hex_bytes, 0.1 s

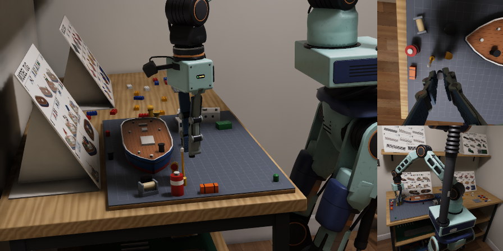R -10 406 1260, -1 100 0, -47 0 88, 14. Base. Camera 1321, -1 28 96, 100 4 0

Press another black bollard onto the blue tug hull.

85B8EE7E2800800800FFF800800800
